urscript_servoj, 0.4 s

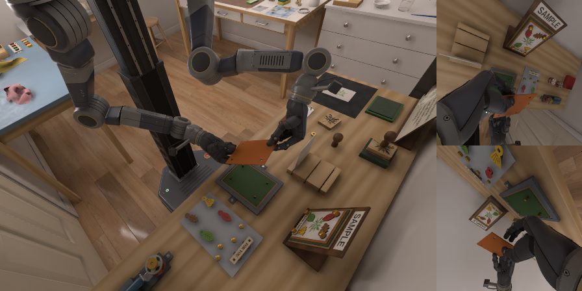R joints -28 -16 -15 80 -122 -37 -57, 427 -32 940, 83 20 52, 52 7 -85, 18, tips 15 30 125, 24 63 125, 6 63 125, -10 41 66, -22 39 59. L joints -38 53 72 72 -11 -104 35, 527 21 1004, -29 -90 -32, -51 -14 85, 0, tips 14 -40 124, 21 -51 125, 6 -52 124, -11 -43 56, -22 -41 51. Torso joints 702. Base. Camera 723 -316 1484, -50 39 -77, 71 70 -11
servoj([-0.4873, -0.2831, -0.2666, 1.4002, -2.1250, -0.6466, -0.9863]) # right
rq_move(208) # right
set_thumb([0.015, 0.030, 0.125]) # right
set_index([0.024, 0.063, 0.125]) # right
set_middle([0.006, 0.063, 0.125]) # right
set_ring([-0.010, 0.041, 0.066]) # right
set_little([-0.022, 0.039, 0.059]) # right
servoj([-0.6635, 0.9259, 1.2597, 1.2514, -0.1946, -1.8229, 0.6064]) # left
rq_move(255) # left
set_thumb([0.014, -0.040, 0.124]) # left
set_index([0.021, -0.051, 0.125]) # left
set_middle([0.006, -0.052, 0.124]) # left
set_ring([-0.011, -0.043, 0.056]) # left
set_little([-0.022, -0.041, 0.051]) # left
set_torso([0.702])
set_base([0.000, 0.000, 0.0000])

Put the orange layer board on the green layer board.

servoj([-0.4869, -0.2851, -0.2667, 1.4033, -2.1244, -0.6456, -0.9879]) # right
rq_move(239) # right
set_thumb([0.015, 0.037, 0.125]) # right
set_index([0.024, 0.057, 0.125]) # right
set_middle([0.006, 0.057, 0.125]) # right
set_ring([-0.010, 0.040, 0.065]) # right
set_little([-0.021, 0.039, 0.059]) # right
rq_move(254) # left
set_thumb([0.016, -0.062, 0.114]) # left
set_index([0.020, -0.038, 0.119]) # left
set_middle([0.005, -0.043, 0.120]) # left
set_ring([-0.011, -0.043, 0.055]) # left
set_little([-0.021, -0.041, 0.052]) # left
set_base([0.000, 0.000, 0.0001])
